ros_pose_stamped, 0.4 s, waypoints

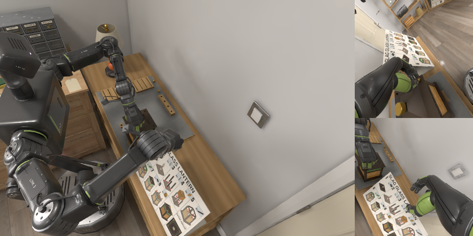R 523 -262 432, 0 1 -100, 65 76 1, 41, tips 15 19 124, 24 75 126, 6 75 125, -10 41 66, -22 39 59. L 401 -5 216, 1 0 -100, -35 94 0, 0, tips 15 -42 123, 23 -54 124, 6 -53 123, -10 -41 60, -22 -40 55. Base. Camera 443 -654 1130, 17 60 -78, 98 -17 8
right_pose: {position: {x: 0.5225, y: -0.2622, z: 0.4325}, orientation: {x: -0.345, y: -0.939, z: -0.004, w: 0.003}}
right_gripper: {position: 0.0410}
right_thumb: {thumb_x: 0.0150, thumb_y: 0.0187, thumb_z: 0.1243}
right_index: {index_x: 0.0241, index_y: 0.0747, index_z: 0.1256}
right_middle: {middle_x: 0.0062, middle_y: 0.0748, middle_z: 0.1251}
right_ring: {ring_x: -0.0098, ring_y: 0.0407, ring_z: 0.0655}
right_little: {little_x: -0.0217, little_y: 0.0392, little_z: 0.0592}
left_pose: {position: {x: 0.4014, y: -0.0054, z: 0.2157}, orientation: {x: -0.180, y: 0.984, z: -0.001, w: 0.007}}
left_gripper: {position: 0.0000}
left_thumb: {thumb_x: 0.0154, thumb_y: -0.0416, thumb_z: 0.1225}
left_index: {index_x: 0.0233, index_y: -0.0543, index_z: 0.1245}
left_middle: {middle_x: 0.0057, middle_y: -0.0527, middle_z: 0.1232}
left_ring: {ring_x: -0.0097, ring_y: -0.0413, ring_z: 0.0601}
left_little: {little_x: -0.0217, little_y: -0.0404, little_z: 0.0545}
base: {forward: 0.0000, left: 0.0000, turn_left: 0.000}

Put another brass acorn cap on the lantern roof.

right_pose: {position: {x: 0.5225, y: -0.2619, z: 0.4326}, orientation: {x: -0.345, y: -0.939, z: -0.004, w: 0.003}}
right_gripper: {position: 0.0414}
right_thumb: {thumb_x: 0.0145, thumb_y: 0.0189, thumb_z: 0.1243}
right_index: {index_x: 0.0242, index_y: 0.0754, index_z: 0.1256}
right_ring: {ring_x: -0.0098, ring_y: 0.0407, ring_z: 0.0656}
right_little: {little_x: -0.0211, little_y: 0.0393, little_z: 0.0584}
left_pose: {position: {x: 0.4005, y: -0.0050, z: 0.2108}, orientation: {x: -0.180, y: 0.984, z: 0.000, w: 0.005}}
left_thumb: {thumb_x: 0.0155, thumb_y: -0.0431, thumb_z: 0.1220}
left_index: {index_x: 0.0233, index_y: -0.0536, index_z: 0.1244}
left_middle: {middle_x: 0.0057, middle_y: -0.0539, middle_z: 0.1237}
left_ring: {ring_x: -0.0106, ring_y: -0.0420, ring_z: 0.0583}
left_little: {little_x: -0.0212, little_y: -0.0414, little_z: 0.0527}
base: {forward: -0.0001, left: 0.0002, turn_left: 0.000}
